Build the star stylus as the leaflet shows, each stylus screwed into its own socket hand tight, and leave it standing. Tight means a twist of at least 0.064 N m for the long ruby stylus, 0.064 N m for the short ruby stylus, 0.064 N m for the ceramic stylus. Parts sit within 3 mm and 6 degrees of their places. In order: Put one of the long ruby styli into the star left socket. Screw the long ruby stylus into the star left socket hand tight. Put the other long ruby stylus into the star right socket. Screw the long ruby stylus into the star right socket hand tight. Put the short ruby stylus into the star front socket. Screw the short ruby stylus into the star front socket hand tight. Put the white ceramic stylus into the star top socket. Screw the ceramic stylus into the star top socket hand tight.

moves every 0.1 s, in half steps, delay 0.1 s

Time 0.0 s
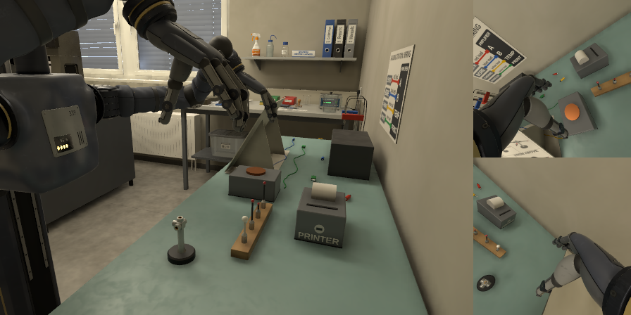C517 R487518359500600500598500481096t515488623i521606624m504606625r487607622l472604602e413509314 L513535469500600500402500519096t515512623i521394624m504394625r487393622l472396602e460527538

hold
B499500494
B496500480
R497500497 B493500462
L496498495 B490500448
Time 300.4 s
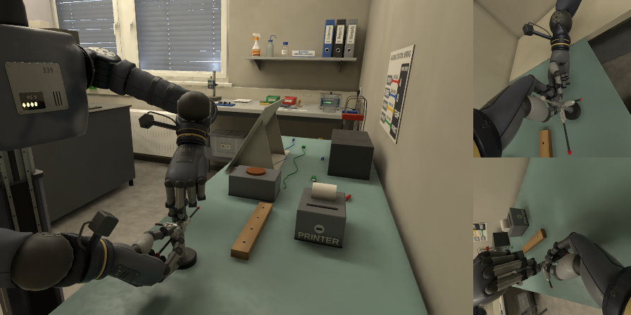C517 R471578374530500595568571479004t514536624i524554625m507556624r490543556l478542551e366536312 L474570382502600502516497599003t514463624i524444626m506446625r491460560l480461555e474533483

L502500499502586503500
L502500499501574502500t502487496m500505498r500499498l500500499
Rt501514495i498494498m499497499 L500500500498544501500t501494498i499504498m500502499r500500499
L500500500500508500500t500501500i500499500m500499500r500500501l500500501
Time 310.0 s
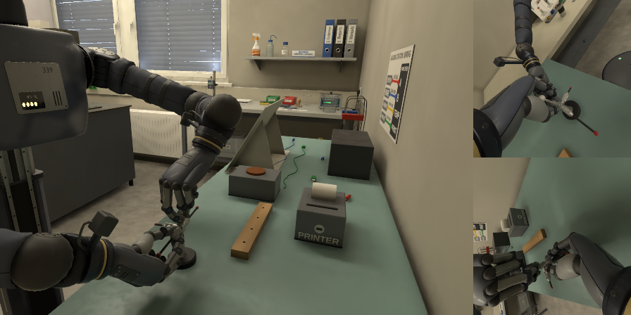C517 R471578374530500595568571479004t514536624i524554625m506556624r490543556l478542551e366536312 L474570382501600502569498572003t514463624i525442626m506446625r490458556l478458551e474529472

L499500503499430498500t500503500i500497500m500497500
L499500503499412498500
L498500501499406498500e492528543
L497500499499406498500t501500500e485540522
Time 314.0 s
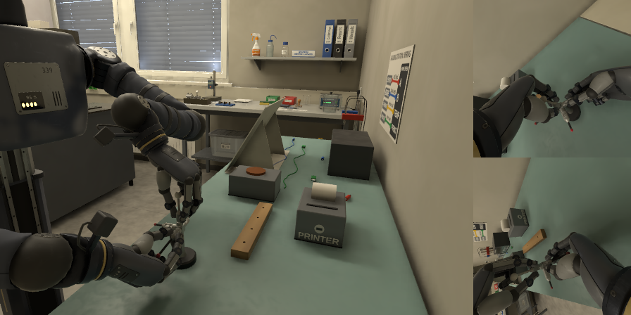C517 R471578374530500595568570479004t514536624i524554625m506556624r490543556l478542551e366536312 L473570382501600501406501533006t514466625i524443626m507447626r491460566l479461560e467542467

L501502502504596503500t502485496i499506498m499502498r500500497l501500497
L501500502501610502500i499507498m499503498
L500500500499610503500t501486495i498509497m499504498r500500497l501499497e523464565
L502500499499602503500t502486495i498510497m500505498r500500497l501500497
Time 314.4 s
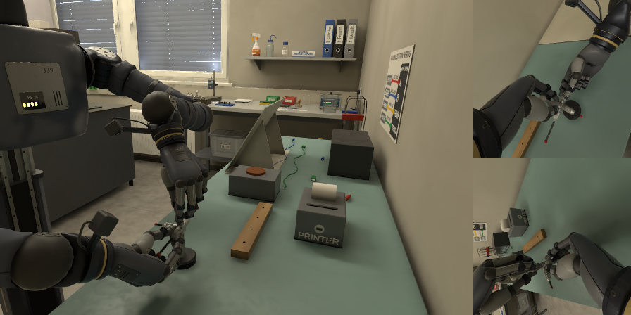C517 R471578374530500595568571479004t514536624i524554625m506556624r490543556l478542551e366536312 L473570383501600502450499586002t514462624i525442626m506447624r491460564l479461557e472538480

L502500499499594503500i497511496
L502498499499592503500r499500497l500500498
L502500499499592503500m500503498r499500497l500500498
L502498499499590503500
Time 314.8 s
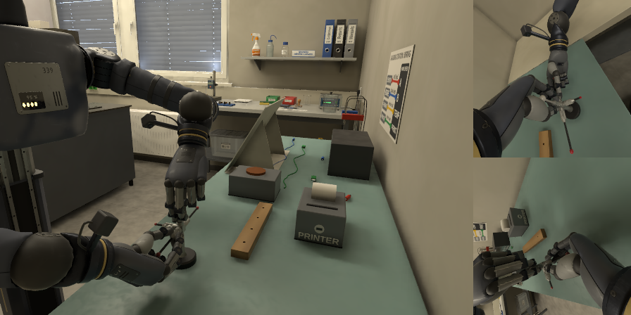C517 R471578374530500595568571479004t514536624i524554625m506556624r490543556l478542551e366536312 L474570383501600502519498598001t514462624i524442626m506448624r490460560l479461554e475531484

L500498500501580502500r500499498l500499498
L499498498501568502500
L499498498500542500500t502489496i498510496m500502499r500499498
L500498500500516500500t502491497i498509497m500501500r500499499l500499499
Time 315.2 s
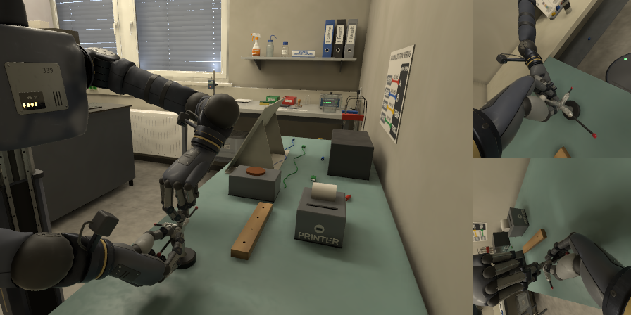C517 R471578374530500595568571479004t514536624i523554625m506556624r490543556l478542551e366536312 L473570382501600502568498573002t514462624i524442626m506448624r490459558l479460552e474530474

Lr500499499
Lt502490497l500499499
Rt501514495m500498499 Lt502489496i498511496m500502499r500499499
Lt501491497i498508497
L498498501500492500500t500497499i499503499m500501500
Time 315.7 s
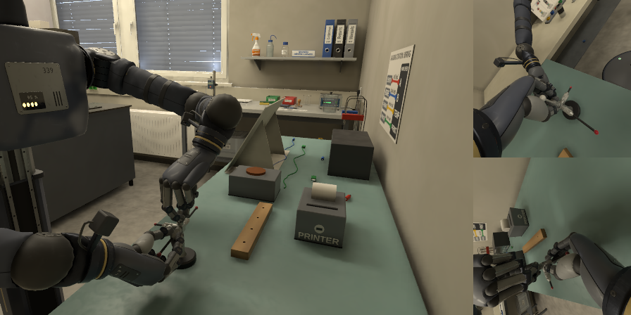C517 R471578374530500595568571479004t514536624i523554625m506556624r490543556l478542551e366536312 L474570382501600502570498571002t514462624i524442626m506447625r490458556l478459551e474529472

L499498503500480500500t500501500i500499500m500499500r500501501
L501500502501450497500t500502500i500498500m500497500e506498540
L501500502501420497500t501503500i500497500m500496500
L499500503499408498500t501503500i499497500
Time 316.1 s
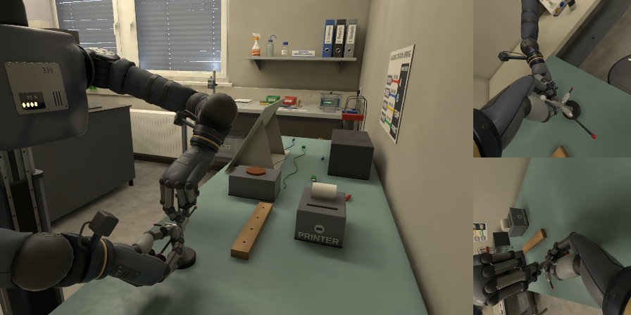C517 R471578374530500595568571479004t514536624i524554625m506556624r490543556l478542551e366536312 L474570382501600502555497583005t513463624i524440626m506446625r490459557l478459551e475530477

L498500501497408499500t500502500e496514539
L497500499499410498500
L498502497499406498500
L498502497498404497500
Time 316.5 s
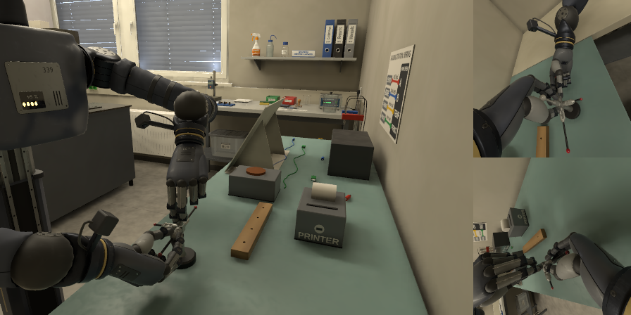C517 R471578374530500595568571479004t514536624i524554625m506556624r490543556l478542551e366536312 L473570383501600503490497599011t514466624i523437626m506443625r490459557l478459551e474531485

L499500498498398497500t501500500i500501500m500499500r500500502l500501501
L499500498501388497500t501499500i500505499m500501500r500501509l501503506
L501500497501398497500t501495500i500509499m500504500l501502509
L498500497500420496500t501496500
